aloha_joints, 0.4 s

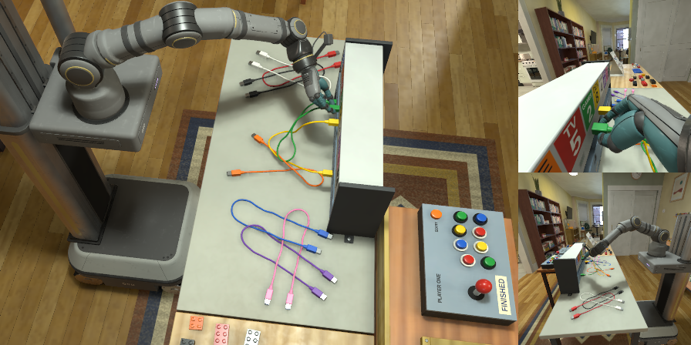R joints -7 62 25 64 92 -74 -2, 661 56 181, 74 -14 -65, -19 -98 0, 3, tips 5 32 102, 12 57 106, 6 38 53. Torso joints 583. Base. Camera 567 -823 1262, -6 51 -86, 99 12 0
[-0.121, 1.088, 0.444, 1.112, 1.597, -1.291, -0.027, 0.03, 0.005, 0.032, 0.102, 0.012, 0.057, 0.106, 0.006, 0.038, 0.053, 0.583, 0.000, 0.000, 0.000]

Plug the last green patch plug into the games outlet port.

[-0.106, 0.992, 0.461, 1.229, 1.614, -1.310, 0.000, 0.22, 0.011, 0.020, 0.104, 0.012, 0.063, 0.105, 0.006, 0.038, 0.058, 0.583, 0.000, 0.000, 0.000]
